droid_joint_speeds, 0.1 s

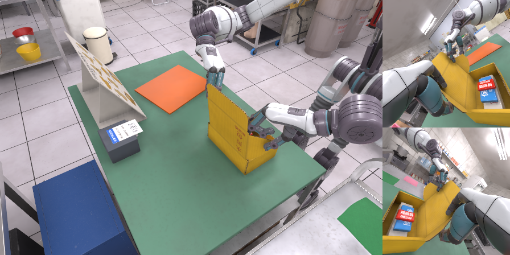R joints 43 42 -27 108 81 -57 -38, 676 -129 199, 28 31 -91, 34 86 39, 29, tips 20 23 153, 22 92 154, 9 55 93. L joints 59 54 -56 114 72 -36 -15, 665 96 196, 31 -27 -91, -43 81 -39, 29, tips 21 -23 153, 22 -92 155, 8 -54 93. Torso joints 543. Base. Camera 1068 398 731, -35 -60 -72, -86 52 -1

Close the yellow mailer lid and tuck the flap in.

[-0.13, -0.05, 0.00, 0.35, -0.84, 0.12, 1.02, 0.76, 0.011, 0.003, 0.000, 0.000, 0.000, 0.000, 0.000, 0.000, 0.000, -0.11, -0.13, 0.07, 0.26, -1.11, -0.30, 1.30, 0.76, 0.000, 0.000, 0.000, 0.000, 0.000, 0.000, 0.000, 0.000, 0.000, -0.005, 0.000, 0.000, 0.00]
